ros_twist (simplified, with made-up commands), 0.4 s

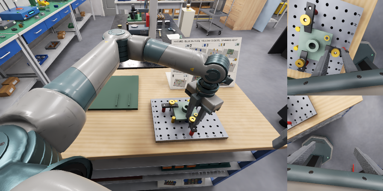R 453 -262 223, 0 0 -100, 0 -100 0, 128. L 522 30 93, 0 0 -100, -52 -85 0, 38. Base. Head 31 45. Camera 126 40 574, 60 36 -71, 51 -86 0

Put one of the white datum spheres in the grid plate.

right_twist: {linear: {x: 0.000, y: 0.000, z: 0.000}, angular: {x: 0.00, y: 0.00, z: 0.00}}
right_gripper: {position: 0.128}
left_twist: {linear: {x: -0.001, y: 0.002, z: 0.028}, angular: {x: -0.01, y: 0.02, z: 0.00}}
left_gripper: {position: 0.038}
cmd_vel: {linear: {x: 0.000, y: 0.000}, angular: {z: 0.000}}
head: {pan: 0.00, tilt: 0.00}
